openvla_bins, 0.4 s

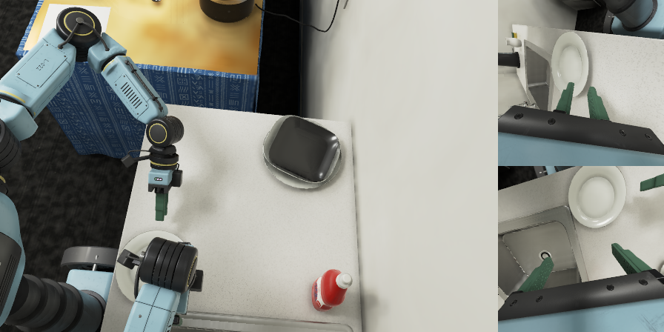R -132 239 771, -7 45 89, 7 -89 45, 110. L -219 118 986, -10 96 26, 0 -26 97, 27. Camera 1924, 7 -45 -89

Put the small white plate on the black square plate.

128 128 128 128 128 128 255 125 132 129 128 128 128 62
